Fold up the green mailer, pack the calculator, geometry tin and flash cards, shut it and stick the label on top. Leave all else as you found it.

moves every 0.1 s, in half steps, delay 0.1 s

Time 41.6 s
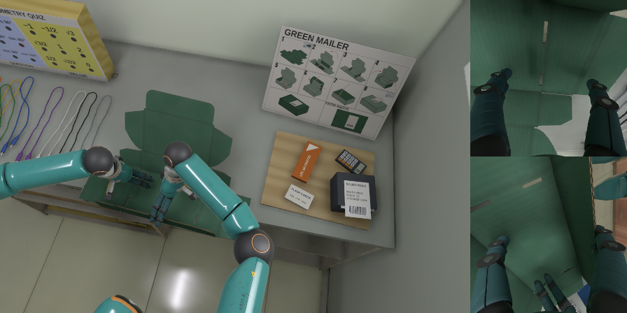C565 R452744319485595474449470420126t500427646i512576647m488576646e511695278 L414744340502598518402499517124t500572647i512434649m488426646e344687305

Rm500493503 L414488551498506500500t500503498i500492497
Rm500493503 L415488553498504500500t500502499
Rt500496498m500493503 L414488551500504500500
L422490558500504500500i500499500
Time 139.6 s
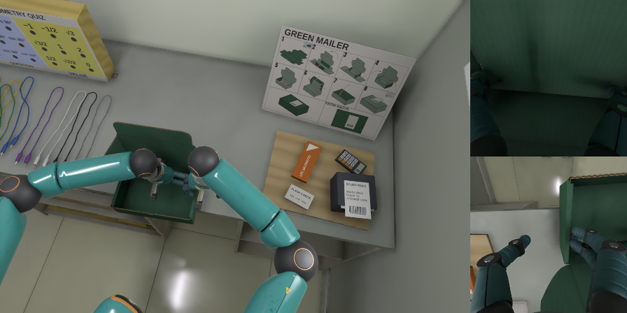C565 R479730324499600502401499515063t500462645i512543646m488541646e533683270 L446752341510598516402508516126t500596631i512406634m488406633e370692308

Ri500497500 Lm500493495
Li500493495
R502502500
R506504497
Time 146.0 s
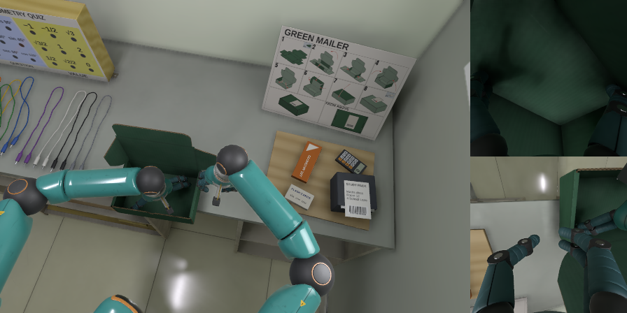C565 R486726327479597508403478513027t500478645i512522646m488522646e541683263 L442754328493599514415502447126t500595632i512407634m488407634e373695308

R530500529513498536500t500506498i500496499m500496499
R530500529513498536500t500501500i500497500m500497500 Lt500499501
R530500529511498537500t500505498i500496499m500496499
R530502531511496537500t500498501i500500501m500500501 Lt500499502
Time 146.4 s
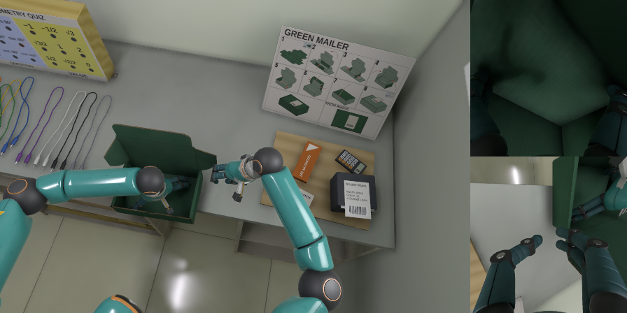C565 R491726333453587515413452508020t500482645i512519646m488519646e547689256 L442754328494599514415502447126t500595631i512407634m488407634e373695308

R527502535512498532500
R524502561509500523500 Li500501501
R514502583504500511500 Lt500498501
R478502576 Lt500498501
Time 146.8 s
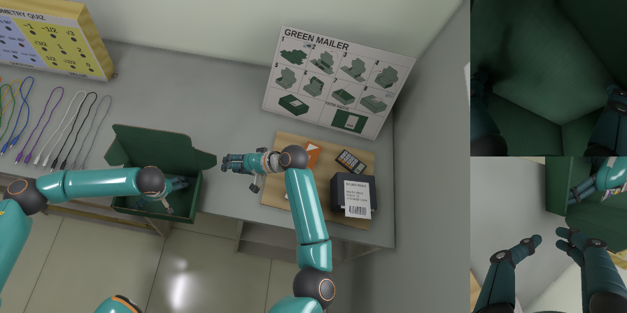C565 R496726344435574519425434503021t500480645i512519647m488519647e544695257 L442754328493599514415502447126t500595632i512407634m488407634e373695308

R448502547
R455498490e507502493
R478496441502502498500
R491500420501504496500 L500516498t500498502
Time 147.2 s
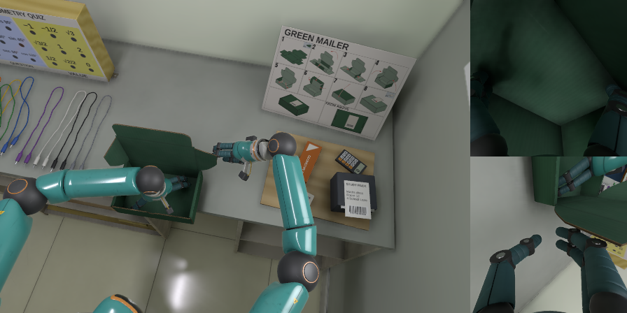C565 R488725348435574519425434502022t500480645i512519647m488519647e536693265 L442754328493599514415502447126t500594632i512406634m488407634e373695308

R481504426501506496500
R462502440501506496500
R446498455501506496500
R439492477501506496500i500502500
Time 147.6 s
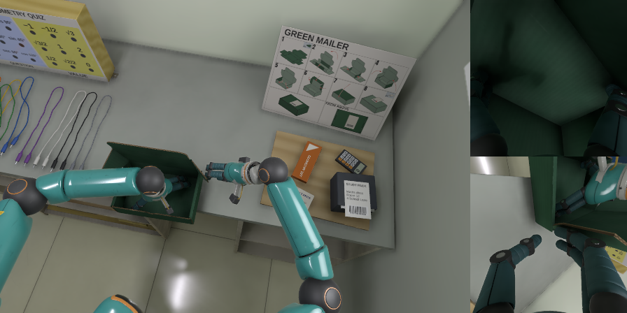C565 R483725334439576524423436505020t500480645i512517646m488519647e548696252 L442754328493599514415502447126t500595633i512407634m488407634e373695308

R437488500501506496500i500503500
R440488518503506495500i500504500 Li500502502
R450490526503506495500
R469494520i500501500m500505501
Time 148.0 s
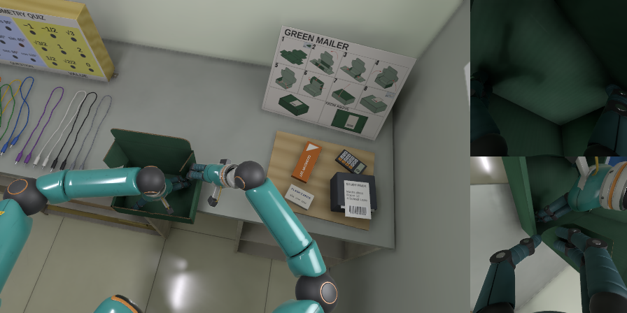C565 R471723334443577529421439508020t500480645i512519646m488515646e546696255 L442754328493599514415502447126t500594633i512407634m488407634e373695308

R490498510m500506501
Ri500499500m500507501
Rm500508502 Lt500497501
R503502504m500508502
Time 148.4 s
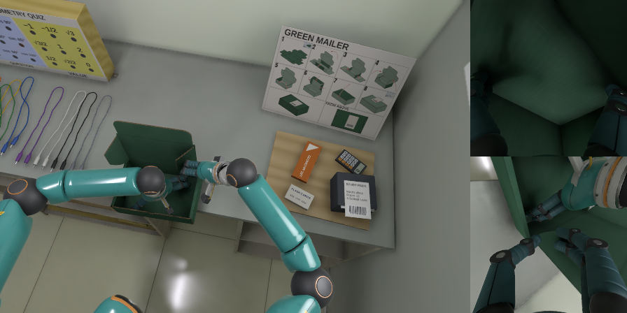C565 R469722335444577530421440508020t500480645i512519646m488516645e544695257 L442754328493599514415502447126t500594633i512406634m488407634e373695308

R521506492498496502500 Li500503502
R544510483497492505500m500507502e524500475 L500514498498502502500
R567512497497490505500e522498475 L498498500498516502500
R584508510497492505500t500495500i500505500m500507500e515498483 L496482503498530502500t500504497i500496498m500493496
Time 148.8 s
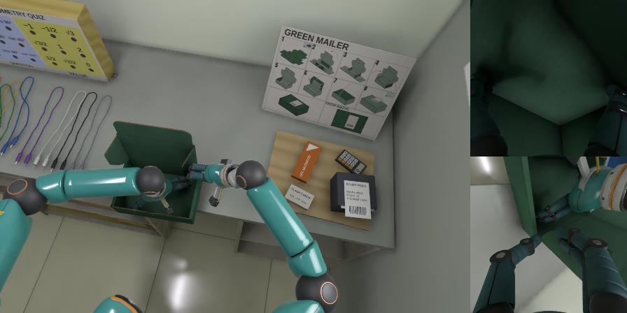C565 R475723333441577526422438506023t500480645i512519646m488522647e546695254 L442754328493599514414501448126t500594632i512406634m488407634e373695308

R593498496496496503500t500487500i500513500m500513499e527492470 L499476504498538502500t500507494i500493496m500492495
R596490471496502501500t500479500i500521500m500517499e540484453 L498476502500536502500t500499502i500504503m500506504
R601490462493512493500t500475500i500525500m500521499 L497472494500526500500t500490508i500512507m500513508
R601494464487518486500t500474500i500527500m500523500 L495464493500516498500t500489509i500511507m500512508
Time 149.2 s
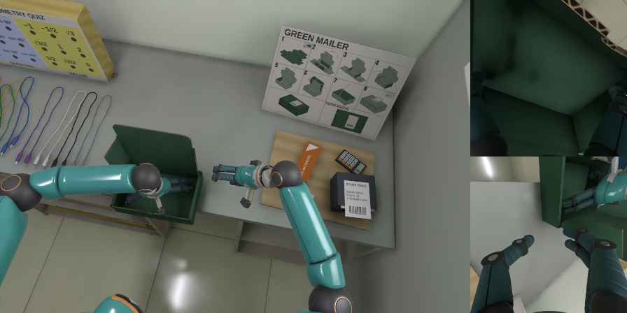C565 R495723331440577523422437507054t500464646i512534647m488537647e552694248 L441749329496599515404500472126t500596631i512406634m488406634e371692309

R600498468485522485500t500479500i500522500m500520500 L493460493499510496500t500488509i500509506m500511507
R600498470485524485500t500487500 L495460493499510496500t500489508i500512508m500512508
R600496470483524485500 L495460493499510496500t500488507i500513507m500512507
R602496470483524485500 L495462493499510496500t500488504i500513505m500512504
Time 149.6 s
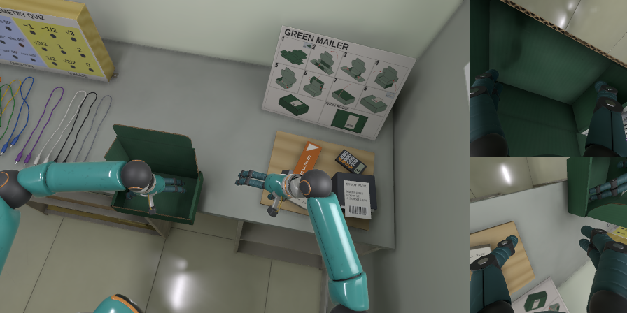C565 R518722324453585524419448527102t500440646i512559647m488559647e560687238 L440740327500599516402503480126t500581643i512420643m488421644e367687309

R602498470485524485500 L493460493499510496500t500490502i500513502m500513502
R602498470485522485500m500501500e513466473 L495460493500508498500i500512500m500512500e486474501
R602498472485522485500 L492460491500510498500i500512500m500512500
R602496472485524485500 L488462492499512496500t500497500i500512500m500511500
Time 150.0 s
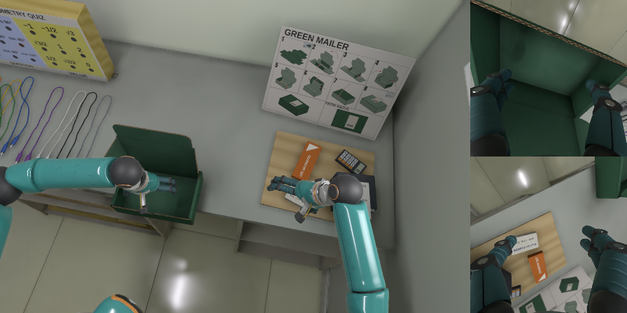C565 R541721317467592521421461547104t500439646i512560647m488560647e563680231 L439730325504599516401506487115t500569646i512437646m488437647e364683310

R600498470483524485500 L474468493499512496500t500491500i500513500m500512500
R601496472485524485500 L460470492499516496500t500490500i500512500m500512500
R601498472485524485500 L444482493499518496500t500490499i500512500m500512500
R602498470485522485500 L433494491498518498500t500491499i500512500m500512500
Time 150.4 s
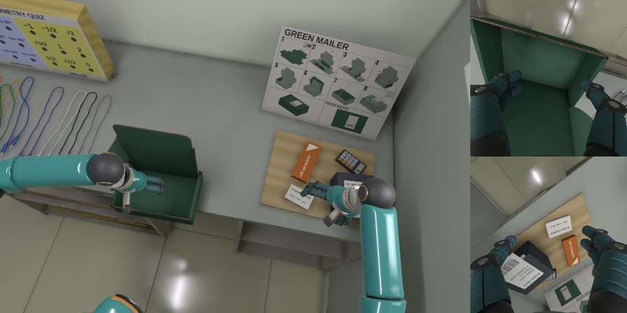C565 R563720311481597515427476565104t500439646i512560647m488560647e564675228 L432723323508599515400509499091t500560646i512452646m488451647e356679309

R602498472485522485500 L427502492498518498500t500491500i500512500m500512500
R602498472484524483500 L427504492500518498500t500490500i500512500m500512500
R601498472484524483500 L437506488500520498500t500490500i500511500m500512500
R595498473487522484500 L448504482497520496500t500490500i500505500m500505500
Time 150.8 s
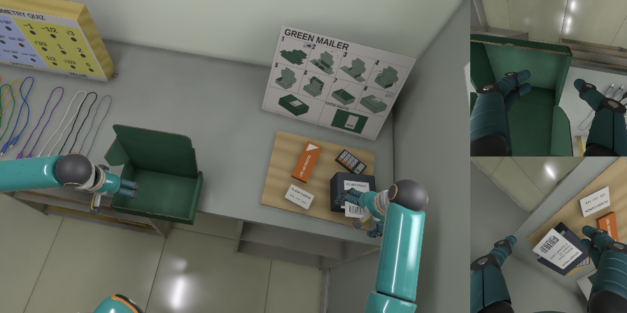C565 R586720305494600505438492578104t500439646i512560647m488560647e563673231 L417723321512598513401510512065t500548646i512466647m488466647e339679304

R560500484490514492500 L463504479495522495500t500490500i500505500m500504500
L475506476495524495500t500488500i500503500
R502500502500500498500 L481506475497524494500t500489500m500502500
L483504475496522493500t500494499i500506499m500507499
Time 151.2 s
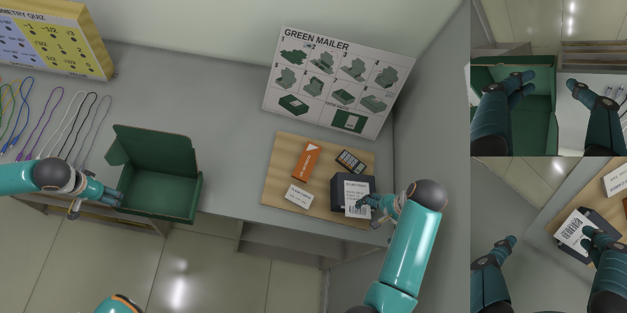C565 R596719302499600500445500584104t500439646i512560647m488560647e561672237 L410724316517598508405514529047t500535646i512472647m488471647e328678298

L491502483497514496500t500497500i500501500m500501500
L497502494t500493499i500504499m500504499
Lt500498500i500498500m500498500
hold
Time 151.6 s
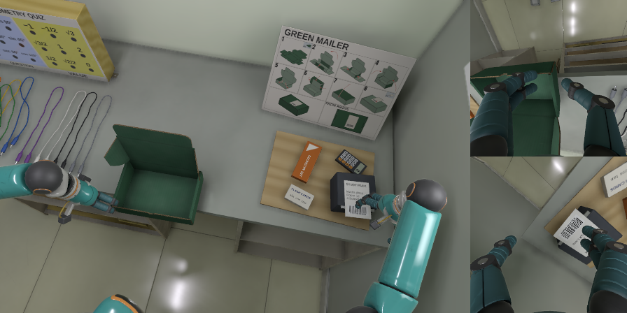C565 R596719302500600500445500583104t500439646i512560647m488560647e561672236 L408725313520598505408517537036t500528645i512475646m488475646e324678295

hold
hold
R498500498
R498498498
hold
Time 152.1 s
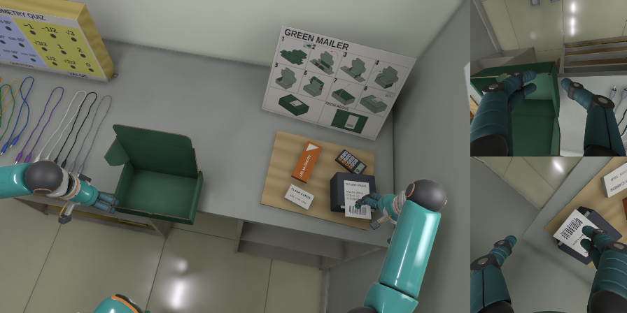C565 R596719302500600500445500583104t500439646i512560647m488560647e561672236 L408725313520598505408517536039t500529645i512473646m488473646e324678295

hold
hold
hold
B504496505
B512489514
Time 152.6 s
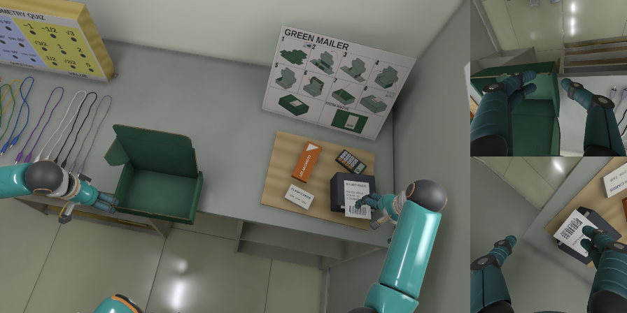C565 R596719302500600500445500583104t500439646i512560647m488560647e561672236 L408725313520598505408517536039t500529645i512473646m488473646e324678295

L505500503 B520482524
B527476532
B532471538
B534469540
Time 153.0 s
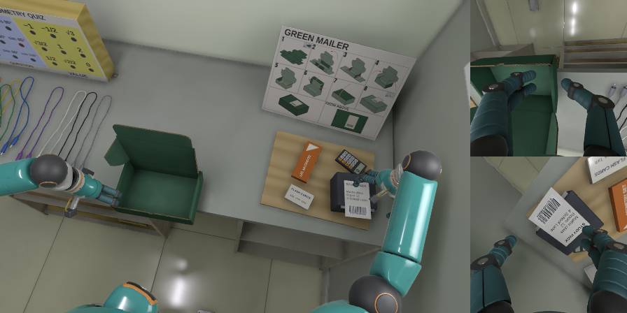C565 R598719322500600500438500579104t500439646i512560647m488560647e568672250 L410725319520598507406517529039t500529645i512473646m488473646e327678294

B533471539
B529474535
B523479528
B516486519
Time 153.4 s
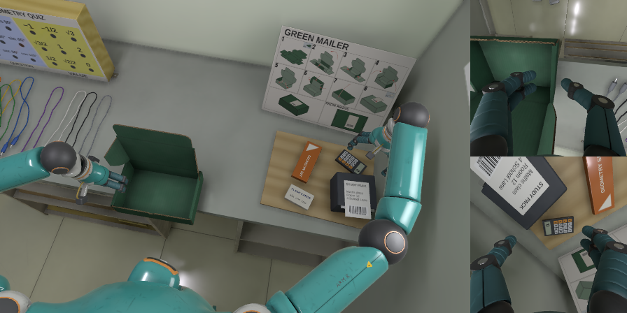C565 R599719352499600500430500571104t500439646i512560647m488560647e576672278 L412725328519598509403517518039t500529645i512473646m488473646e333678293

B507493509
hold
hold
hold
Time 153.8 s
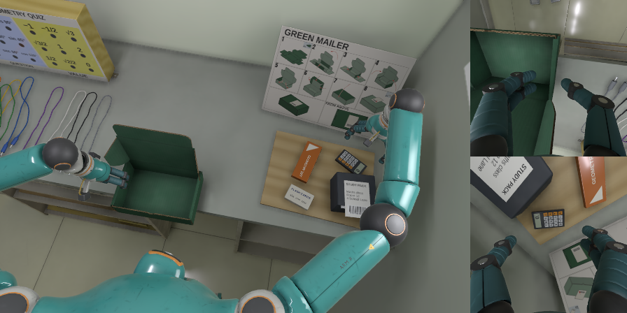C565 R598719358500600500428500570104t500439646i512560647m488560647e579672287 L412725329518598509403517516039t500529645i512473646m488473646e334678293

hold
hold
hold
hold
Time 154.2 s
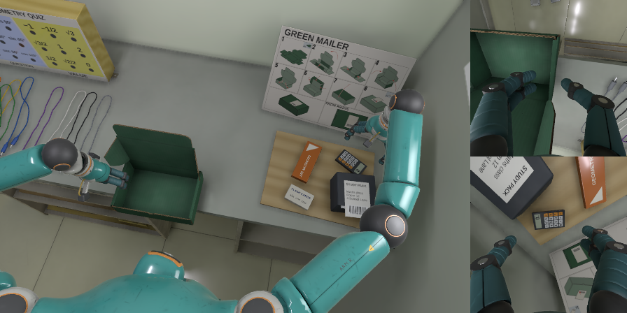C565 R598719358500600500428500570104t500439646i512560647m488560647e579672286 L412725329518598509403517516039t500529645i512473646m488473646e334678293

R500540502500496500500t500498500i500502500m500502500 L500536498500502500500t500496500i500504500m500504500
R501582506500492498500 L498570498500504498500
R501602506i500502500 L498578498500504498500t500496500m500504500
R502588502 L500560500t500499500i500500501m500501500
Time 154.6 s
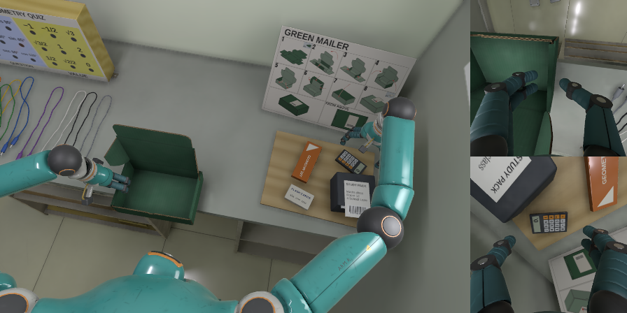C565 R598731359500600500426500567107t500437646i512561647m488562647e578676286 L412734329519598509403518517032t500525645i512476646m488476646e334682292

R502556498 L500536500t500494498i500504499m500505499
L500512500t500498500i500503500m500502500
Lt500493499i500506499m500505499
R498500500500498500500 Lt500485495i500512497m500512497
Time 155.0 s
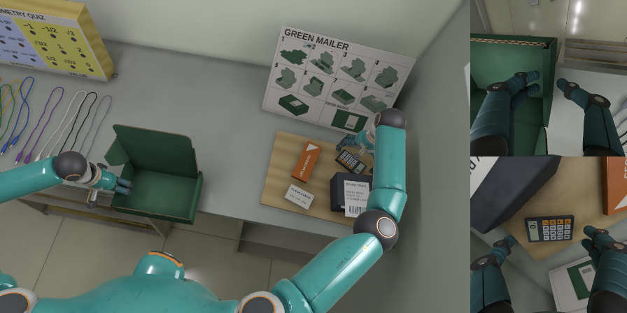C565 R599740359500600500426500567108t500437646i512562647m488562647e578681286 L412741329520598509403518518025t500521644i512479646m488479646e334687291

Lt500498500i500502500m500502500
Lt500506502i500496501m500496501
Lt500510504
R500512500 Lt500499502i500502501m500502501
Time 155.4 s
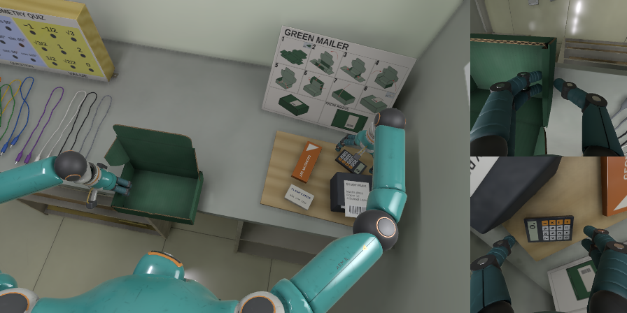C565 R598740359500600500425500566108t500437646i512562647m488562647e578681286 L412741329520598509403518518020t500519644i512481646m488482646e334687291

R498530500498502498500 L500500500t500491501i500509501m500509501
R498542500497502496500 Lt500493498i500504499m500504499
R498538500 Lt500497500i500502500m500502500
R500524500 Lt500497499i500502499m500502499
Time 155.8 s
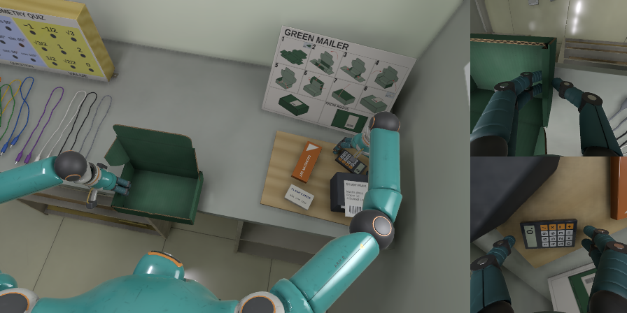C565 R598747359502600499426502567108t500437646i512562647m488562647e577684287 L412741329519598509403518518010t500513645i512486646m488486646e334687291

Lt500487495i500510497m500510497
Lt500478489i500517493m500517493
R500500500t500505500i500497500m500497500 L502500500t500476486i500520491m500519491
Rt500513500i500489500m500489500 Lt500478487m500518492
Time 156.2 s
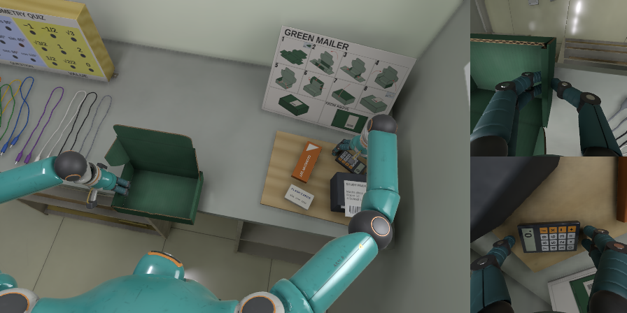C565 R598749359502600499426502567108t500437646i512562647m488562647e577685287 L412741329519598509403518518004t500510644i512488646m488489645e334687291

Ri500489500m500489500 Lt500479488i500518492
Ri500490500m500490500
Rt500498500i500498500m500498500
Rt500511501i500490501m500490501
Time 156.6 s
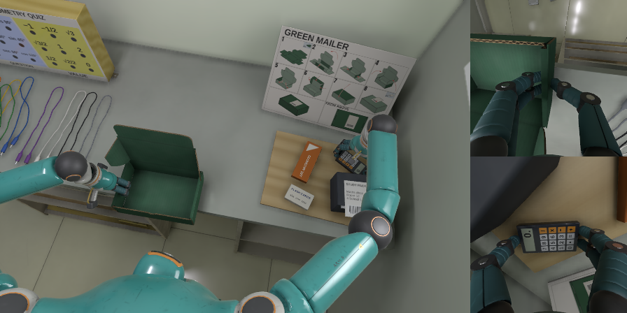C565 R598749359502600499426502567092t500445646i512554647m488554647e577685287 L412741329519598509403518518004t500510644i512489645m488489645e334687291

Rt500525499i500482500m500482500
Rt500529499i500479500m500479500 Lt500480489i500517492
Rt500531497i500475498m500475498 L501500504
Rt500532496 L512500528500496500500m500517492
